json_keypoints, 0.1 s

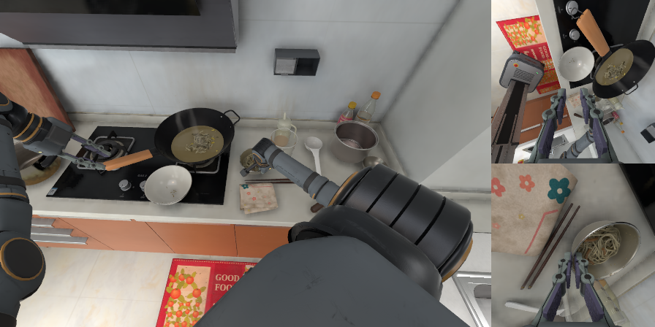R 453 -464 859, 23 -28 -93, 95 -13 28, 4. L 651 4 1131, -8 -41 -91, 61 -74 28, 26. Camera 108 -52 1571, 46 -42 -78, -67 -74 0
{"right": {"points": [425.6, -429.9, 970.3, 441.8, -462.0, 855.2, 465.1, -465.2, 862.0]}, "left": {"points": [660.8, 53.3, 1240.4, 665.2, -12.7, 1137.7, 637.2, 21.4, 1124.9]}}

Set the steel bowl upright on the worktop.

{"right": {"points": [426.6, -429.4, 966.0, 433.3, -460.1, 848.0, 475.6, -465.9, 860.3]}, "left": {"points": [661.9, 52.7, 1240.1, 666.2, -13.3, 1137.4, 638.2, 20.8, 1124.5]}}
